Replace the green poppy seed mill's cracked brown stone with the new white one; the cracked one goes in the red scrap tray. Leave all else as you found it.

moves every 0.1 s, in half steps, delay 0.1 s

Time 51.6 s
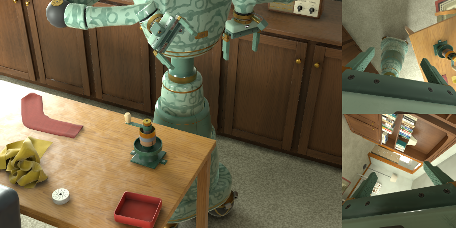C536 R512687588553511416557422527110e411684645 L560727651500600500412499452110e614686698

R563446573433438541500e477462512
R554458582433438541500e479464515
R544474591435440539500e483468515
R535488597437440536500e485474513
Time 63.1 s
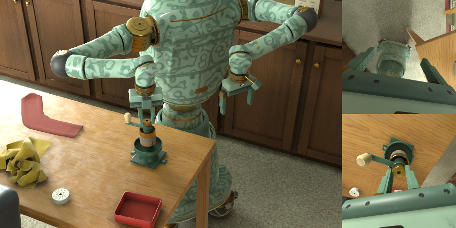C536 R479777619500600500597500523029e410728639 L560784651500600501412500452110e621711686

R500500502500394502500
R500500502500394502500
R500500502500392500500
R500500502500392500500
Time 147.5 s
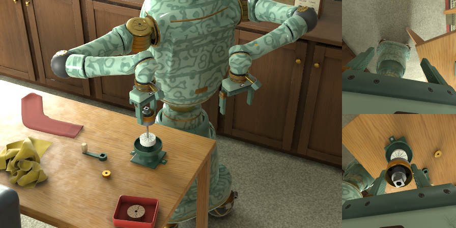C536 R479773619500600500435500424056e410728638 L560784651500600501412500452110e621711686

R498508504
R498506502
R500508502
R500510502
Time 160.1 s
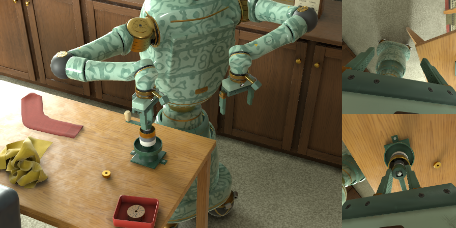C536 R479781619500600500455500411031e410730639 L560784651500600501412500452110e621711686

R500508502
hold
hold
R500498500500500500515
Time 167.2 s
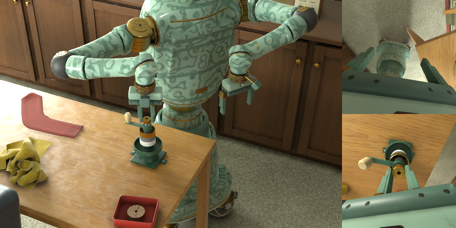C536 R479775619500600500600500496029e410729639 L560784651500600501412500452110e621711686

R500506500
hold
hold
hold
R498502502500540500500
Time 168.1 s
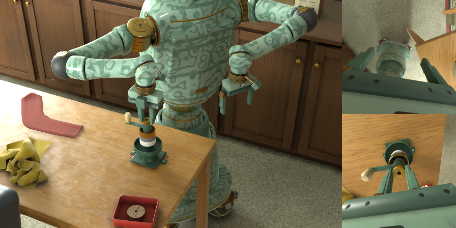C536 R479776619500600500588500452029e410729639 L560784651500600501412500452110e621711686

R500502502500604500500
R500502502500606498500
R500502502500606498500
R500502502500604500500
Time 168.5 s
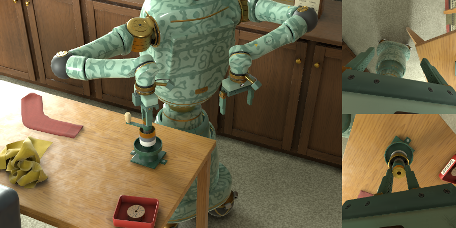C536 R479776619500600500531500405029e410729639 L560784651500600501412500452110e621711686

R500502502500604500500
R500502502500604500500
R500502502500604500500
R500502502500604498500
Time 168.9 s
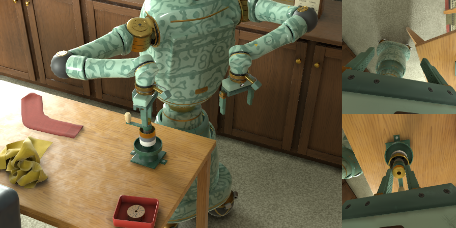C536 R479776619500600500457500409029e410729639 L560784651500600501412500452110e621711686

R500502502500604498500
R500502502500604500500
R500500500500606498500
R500500500500606498500
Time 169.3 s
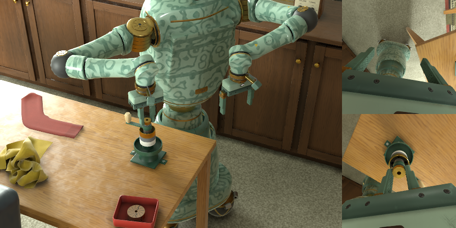C536 R479776619500600500407500463029e410729639 L560784651500600501412500452110e621711686

R500500500500604498500
R500500500500602498500
R500500500500596498500
R500500500500562498500
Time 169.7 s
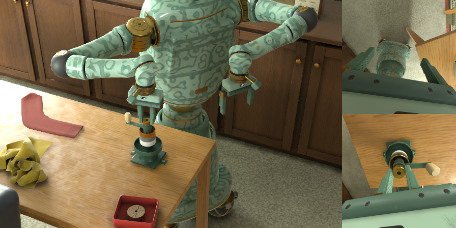C536 R479776619500600500407500537029e410729639 L560784651500600501412500452110e621711686

R500500500500524498500
hold
hold
R500502500500486500511
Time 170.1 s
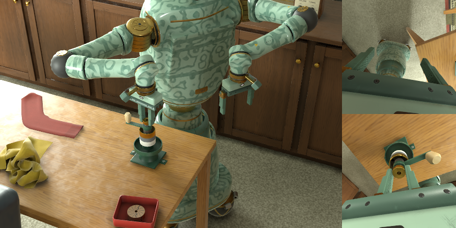C536 R479776619500600500421500561029e410729639 L560784651500600501412500452110e621711686

R500502500500468500500
R500500500500436500500
R500498502498406500500
R500498502498390500500
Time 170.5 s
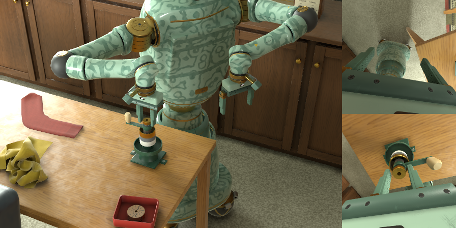C536 R479777619500600500408500540040e410729639 L560784651500600501412500452110e621711686

R500498502500388500500
R500500500500390500500
R500500500500390500500
R500498502500388502500
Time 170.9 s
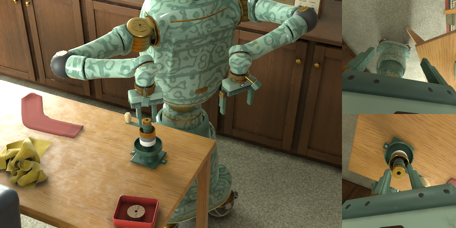C536 R479777619500600500407500462040e410729639 L560784651500600501412500452110e621711686

R500498502500388502500
R500500500500388500500
R500500500500388500500
R500498502498390500500
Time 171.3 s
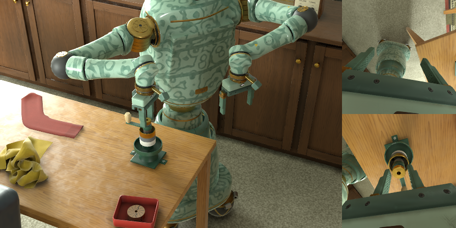C536 R479777619500600500464501407040e410730639 L560784651500600501412500452110e621711686

R500498502500390502500
R500498502500388502500
R500500500500388500500
R500500500498388500500
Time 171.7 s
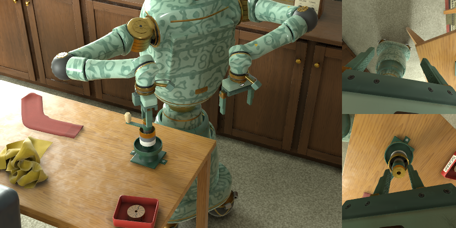C536 R479776619500600501543501410040e410731638 L560784651500600501412500452110e621711686

R498498502498390500500
R500498502500390500500
R500500502500388502500
R500500500500388502500
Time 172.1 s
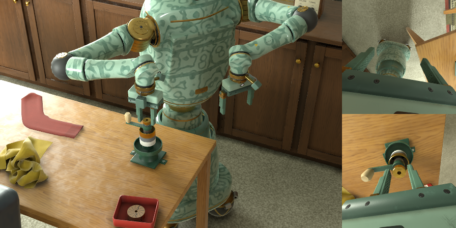C536 R479776619500600500595500468040e410731639 L560784651500600501412500452110e621711686

R500498500500388500500
R500498500500390500500e496494502
R500498502498390500500
R500498500498388500500
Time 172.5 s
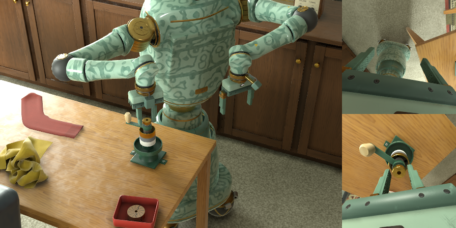C536 R479776619500600500588500547040e410731639 L560784651500600501412500452110e621711686

R500500502500388500500
R500500500500390500500
R500498502500396500500
R500498500500434500500
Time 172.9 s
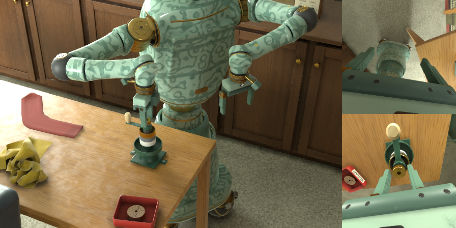C536 R479776619500600500526500596040e410731639 L560784651500600501412500452110e621711686

R500498502500474500500
hold
R498500500500500500477
R500500500
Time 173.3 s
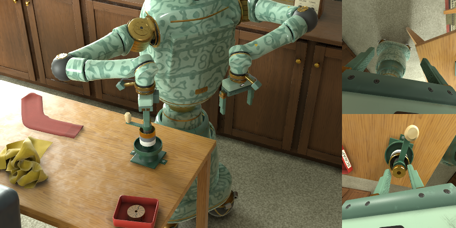C536 R479776619500600500496500600040e410732639 L560784651500600501412500452110e621711686

hold
hold
R500500500500508500500
R500500500500548500500
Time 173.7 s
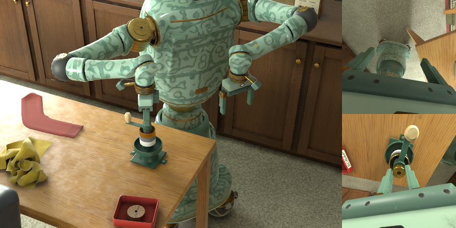C536 R479776619500600500497500600029e410732639 L560784651500600501412500452110e621711686

R500500500500590500500
R500500500500610500500
R500500500500612500500
R500500500500614500500
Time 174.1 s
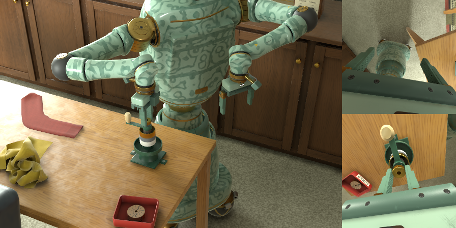C536 R479776619500600500557500582029e410731639 L560784651500600501412500452110e621711686

R500500500500614500500
R500500500500614498500
R500500500500614498500
R500500500500614498500
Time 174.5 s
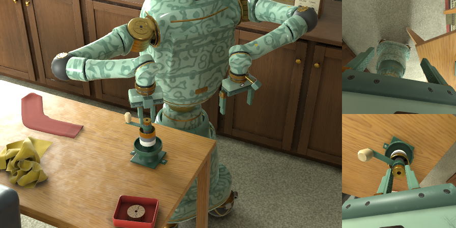C536 R479776619500600500599500514029e410731639 L560784651500600501412500452110e621711686

R500500500500614498500
R500500500500614498500
R498500500500614498500
R498500500500616498500
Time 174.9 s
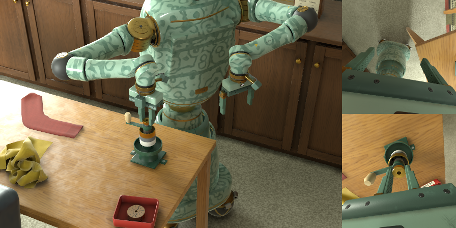C536 R479776619499600500577501436029e410731639 L560784651500600501412500452110e621711686

R498500500500616498500
R498500500500614500500
R498500500500614500500
R498500500500614500500
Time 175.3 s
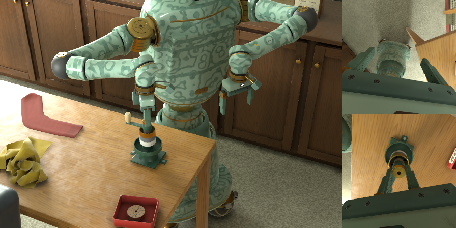C536 R479776619500600501505501400029e410730639 L560784651500600501412500452110e621711686

R498500500500614500500
R498500500500614500500
R498500500500614500500
R498500500500614500500
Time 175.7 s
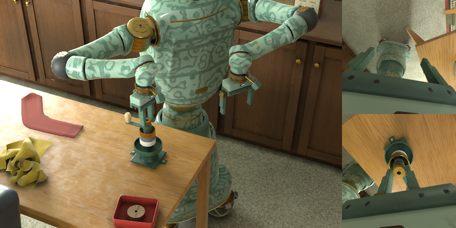C536 R479776619500600500429500429029e410730639 L560784651500600501412500452110e621711686

R498500500500614498500
R498500500500614498500
R498500500500614498500
R500500500500614498500
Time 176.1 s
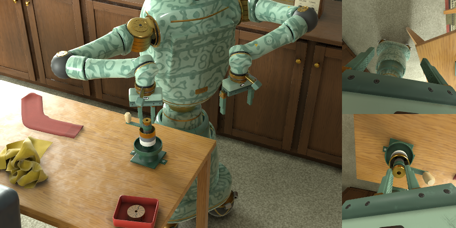C536 R479776619500600500400500505029e410730639 L560784651500600501412500452110e621711686

R500500500500606498500
R500500500500568500500
R500500500500528500500
hold
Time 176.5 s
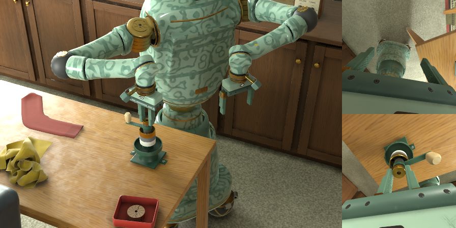C536 R479777619500600500421500561029e410729639 L560784651500600501412500452110e621711686

hold
R500500500498484500511
R500500500498466500500
R500500502500434500500
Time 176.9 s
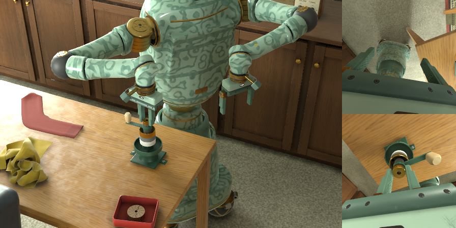C536 R479777619500600500417500556040e410729639 L560784651500600501412500452110e621711686

R500498502500406500500
R500498502500392500500
R500498500500388500500
R500500500500388502500
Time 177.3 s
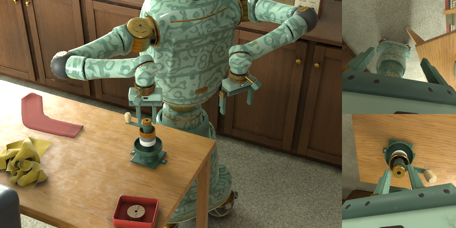C536 R479777619500600500400500492040e410730639 L560784651500600501412500452110e621711686

R500500500500388502500
R500500502500388500500e500494500
R498498502500388500500
R498498502500388500500
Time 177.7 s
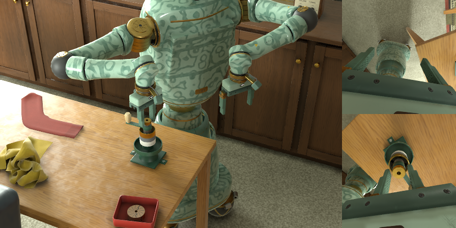C536 R479777619500600500437500422040e410730639 L560784651500600501412500452110e621711686

R500500502500388502500
R502500500498388500500
R500500500500388500500
R498498502500390500500
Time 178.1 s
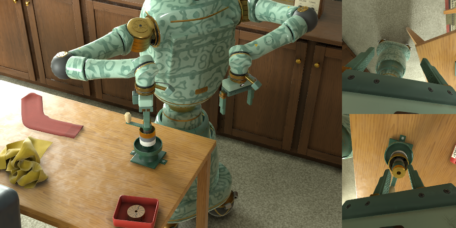C536 R479777619500600500514500401040e410730639 L560784651500600501412500452110e621711686

R500498502500390500500
R500500500498388500500
R500500500498388502500
R500498502498388502500
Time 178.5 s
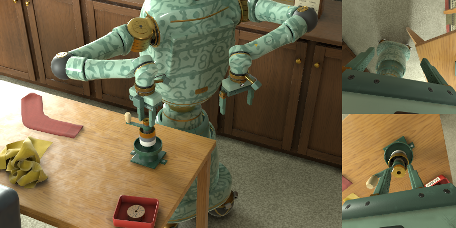C536 R479777619500600500581500442040e410730639 L560784651500600501412500452110e621711686

R500498502500388500500
R500500500500388500500
R500500500500388500500
R500498500500388502500
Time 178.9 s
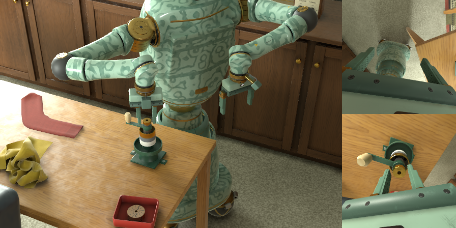C536 R479777619500600500598500520040e410731639 L560784651500600501412500452110e621711686

R500498502500388502500
R500500502498388500500
R500500502500388500500
R500498500500390500500
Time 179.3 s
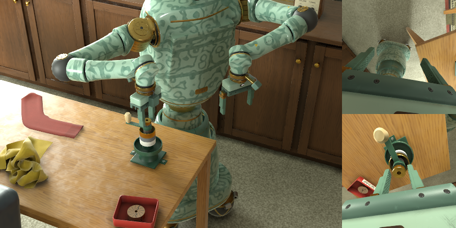C536 R479777619500600500553500585040e410732639 L560784651500600501412500452110e621711686

R500498500500396500500
R500500500500434500500e500494500
R500500502500474500500
hold
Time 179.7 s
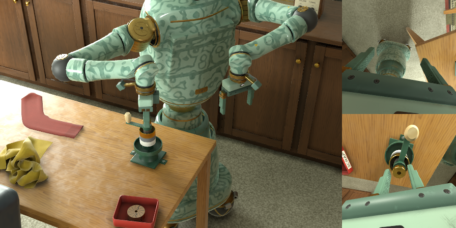C536 R479777619500600500496500600040e410732639 L560784651500600501412500452110e621711686

R500500502500500500477
hold
hold
hold
R500498500500508500500
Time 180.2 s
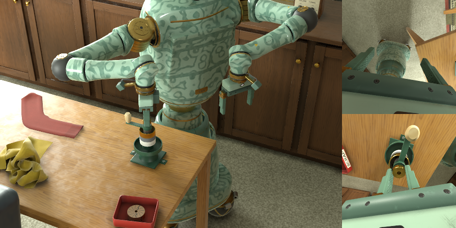C536 R479777619500600500495500600029e410732639 L560784651500600501412500452110e621711686

R500498500500546500500
R500498500500588500500
R500498500500610500500
R500498500500614500500
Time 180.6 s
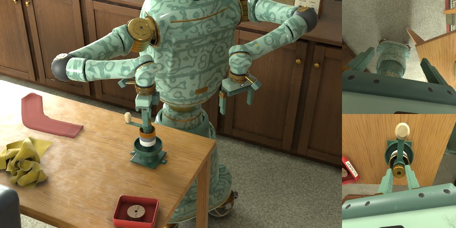C536 R479777619500600500527500596029e410731639 L560784651500600501412500452110e621711686

R500498500500614498500
R500498500500614498500
R500498500500614500500
R500498500500614500500
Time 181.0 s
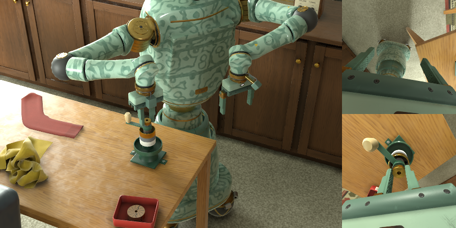C536 R479777619500600500589500545029e410731639 L560784651500600501412500452110e621711686

R500498500500616498500
R498498500500616498500
R498498500500614498500
R500500500500614498500
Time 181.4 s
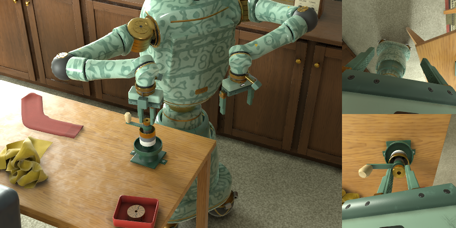C536 R479777619500600500593500464029e410731639 L560784651500600501412500452110e621711686

R500500500500614500500
R500500500500614500500
R500500500500614498500
R498500500500614500500
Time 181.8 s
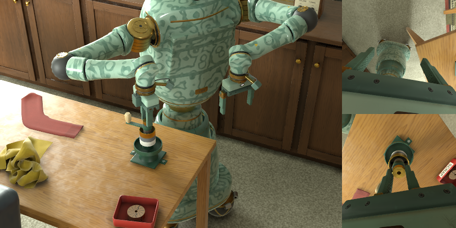C536 R479777619500600501536501407029e410730639 L560784651500600501412500452110e621711686

R498500500500614500500
R498498500500614500500
R500498500500614500500
R500498500500614500500
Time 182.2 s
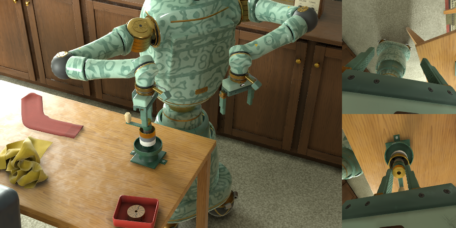C536 R479777619500600501456500410029e410730639 L560784651500600501412500452110e621711686

R500500500500614498500
R498500500500614498500
R498500500500614500500
R500500500500614500500
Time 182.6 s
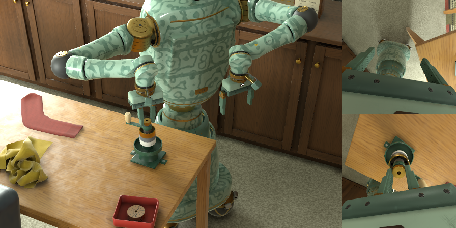C536 R479777619500600500404500472029e410730639 L560784651500600500412500452110e621711686

R500500500500614498500
R500500500500608498500
R500498500500570500500
hold
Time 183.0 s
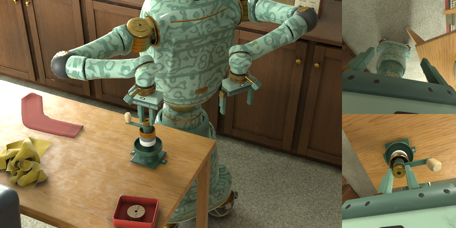C536 R479777619500600500414500551029e410729639 L560784651500600501412500452110e621711686

hold
hold
R498498500498486500511
R498498500498468500500
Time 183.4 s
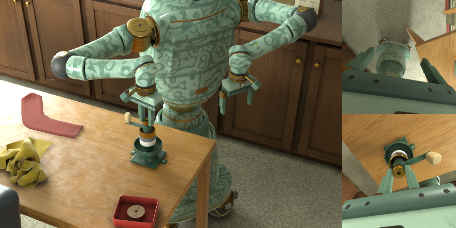C536 R479777619500600500420500560029e410729639 L560784651500600501412500452110e621711686

R500498502500436500500
R500500502500406500500
R500500502500390500500
R500500500500388500500
